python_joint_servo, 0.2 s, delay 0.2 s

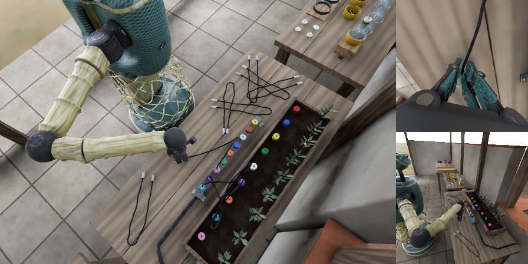R joints 102 73 76 118 92 86 -7, 620 -403 34, 0 -1 -100, 78 -63 0, 11. Torso joints 522. Camera 931 -605 1100, -28 30 -91, 81 59 -5
arm.servo_j([1.776, 1.277, 1.325, 2.059, 1.597, 1.508, -0.115])
arm.gripper.move(0.011)
torso.move(0.522)

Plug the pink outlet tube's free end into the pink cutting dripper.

arm.servo_j([1.825, 1.333, 1.431, 1.983, 1.682, 1.566, -0.118])
arm.gripper.move(0.000)
torso.move(0.523)
